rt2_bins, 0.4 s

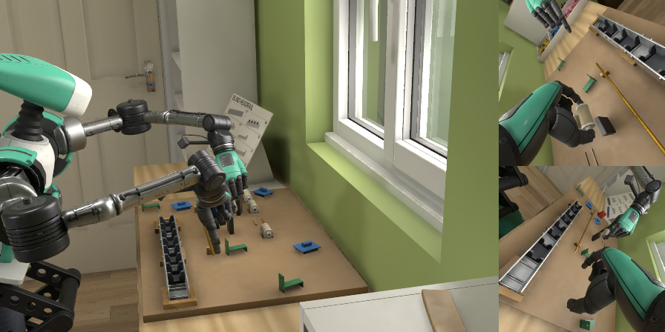R 521 -280 140, 16 0 -99, 1 100 0, 44, tips 15 6 125, 15 87 125, 6 44 74, -10 40 66, -21 39 60. L 602 9 111, 15 6 -99, -1 100 6, 33, tips 15 -13 124, 15 -77 125, 6 -45 63, -10 -42 56, -22 -42 51. Base. Camera 393 -1501 686, 16 94 -30, 98 -18 -4

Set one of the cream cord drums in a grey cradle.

0 128 128 128 128 128 128 138 128 128 128 128 128 128 128 128 128 128 128 128 128 128 128 61 77 128 139 129 129 207 128 128 128 128 128 128 128 128 128 128 128 128 128 128 128 128 128 128
